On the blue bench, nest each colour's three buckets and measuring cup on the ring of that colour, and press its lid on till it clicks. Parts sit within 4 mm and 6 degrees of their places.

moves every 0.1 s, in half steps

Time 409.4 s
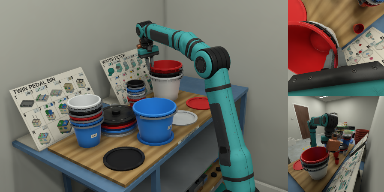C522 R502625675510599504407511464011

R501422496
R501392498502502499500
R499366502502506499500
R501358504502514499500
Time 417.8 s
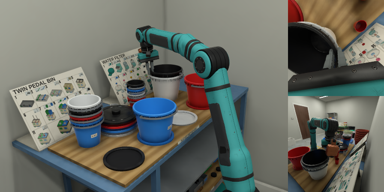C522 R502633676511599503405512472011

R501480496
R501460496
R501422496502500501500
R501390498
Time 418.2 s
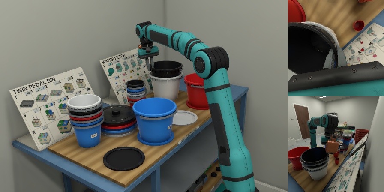C522 R502625676511599503405511472011

R501362498
R499354496500502500500
R494364484500506500500
R484386467501510498500
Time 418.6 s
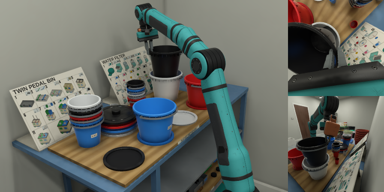C522 R501601675511599503404511474011

R472412434501514498500
R461434406501520498500
R454456388500526500500
R450474380500532500500
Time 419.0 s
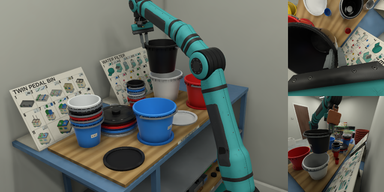C522 R494590659511599502401512487011

R448488378498536499500
R448492378498538499500
R451492377500538500500
R453492377500536500500
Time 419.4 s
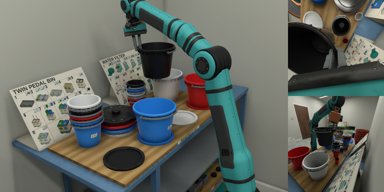C522 R486589638512599499401512511011

R455490376500536500500
R455490376498536499500
R457492376498538499500
R459492377498538499500
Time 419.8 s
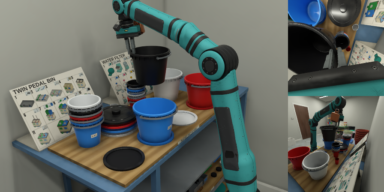C522 R478588616511599496406512533011

R462492375500538500500
R464492376501538498500
R464492374498538499500
R466492375498536499500
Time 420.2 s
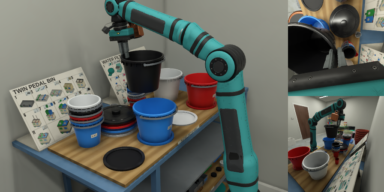C522 R472587594510599494417512554011

R468492373498536499500
R469492371498536499500
R470492369498538499500
R471492370498538499500
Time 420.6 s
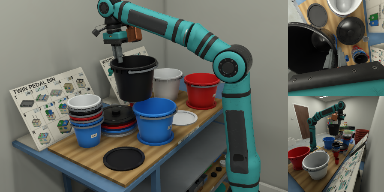C522 R466585572509599492432512572011

R474496368498538499500
R475506371498536501500
R480528383498534501500
R486556399498532499500
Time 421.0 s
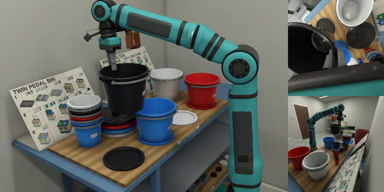C522 R462588550506599490449512585011

R494592424498532499500
R502622447498532499500
R510642472498530501500
R516648488498524499500
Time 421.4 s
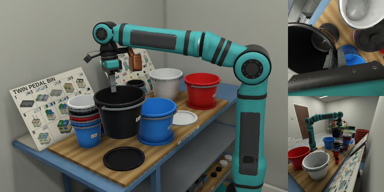C522 R462610541504599489467512594011

R515634498498516499500
R510614501498510499500
R508580502
R504552501500504500500
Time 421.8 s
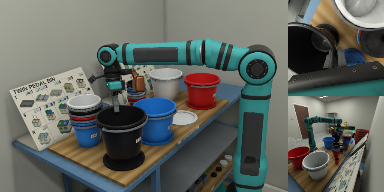C522 R464630541504599488473513595011

R504524501
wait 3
R502496499
hold
hold
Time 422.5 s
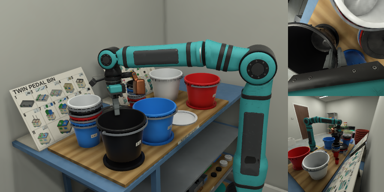C522 R464632541504599488473512596011

R504496501
hold
hold
hold
R500508500
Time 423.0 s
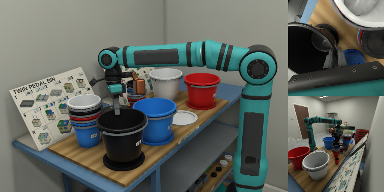C522 R464632541504599488473512596011

R499520502
R499530502
R500534500
R502528499
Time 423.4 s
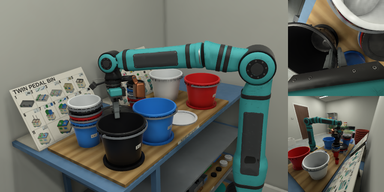C522 R464637542504599488473512596011

R502518499
hold
hold
R502498501
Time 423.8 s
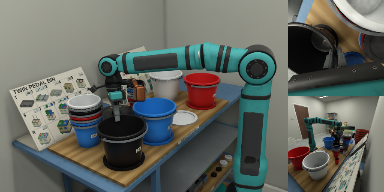C522 R464639541504599488473512596011

R502498501499500502519
hold
hold
hold
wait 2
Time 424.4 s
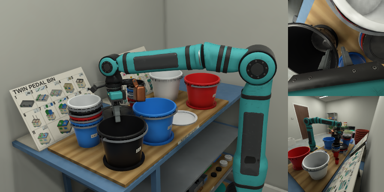C522 R464639542503599488473512596030

R502482499
R502464501
R507442506
R512430516
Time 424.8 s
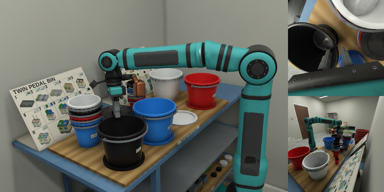C522 R464633542503599488473512596030

R528434543500506500500
R545446570502514501478
R563468602504526501500
R575484620506534500500
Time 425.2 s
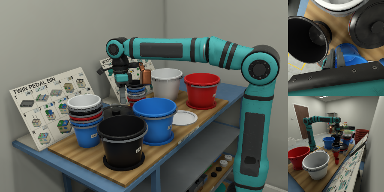C522 R472624555501599489483511598006

R582502630506540500500
R584512633506544500500
R584518633506546500500
R584522633507546498500
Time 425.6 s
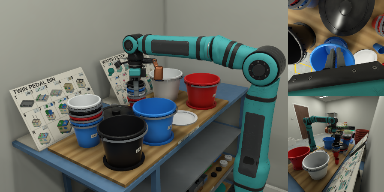C522 R486626579499600492509509599006

R582526632509544496500
R582530632509544496500
R582532630509544498500
R582538630507544498500
